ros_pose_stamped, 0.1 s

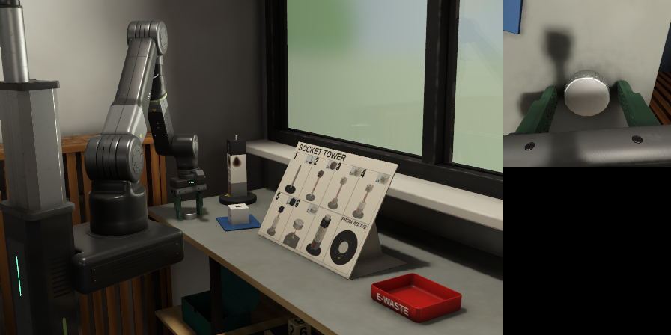R 464 210 17, 0 0 -100, -99 17 0, 66. Base. Camera -772 -1286 575, 70 68 -21, 69 -72 -2
pose: {position: {x: 0.4643, y: 0.2103, z: 0.0169}, orientation: {x: 0.646, y: -0.764, z: -0.002, w: 0.000}}
gripper: {position: 0.0662}
base: {forward: 0.0000, left: 0.0000, turn_left: 0.000}

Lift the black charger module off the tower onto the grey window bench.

pose: {position: {x: 0.4645, y: 0.2103, z: 0.0195}, orientation: {x: 0.646, y: -0.764, z: 0.000, w: 0.000}}
